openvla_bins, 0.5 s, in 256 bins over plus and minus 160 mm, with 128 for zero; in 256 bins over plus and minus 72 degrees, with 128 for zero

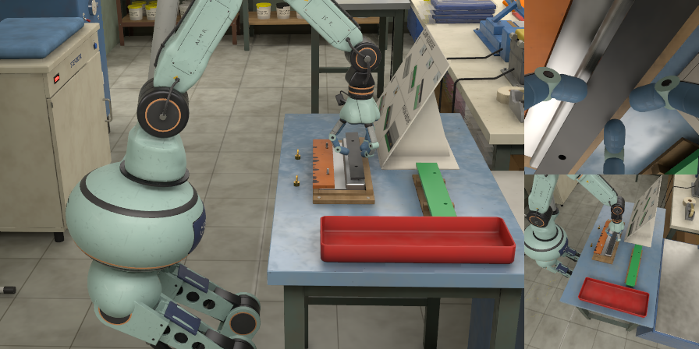R 234 -49 1921, 1 92 40, 100 1 -5, 34, tips 0 -29 133, 18 14 130, -18 13 131. Base. Camera 758, -2 -92 -39

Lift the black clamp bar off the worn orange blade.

129 134 130 128 128 128 57 128 121 131 130 130 129 126 131 130 128 128 128
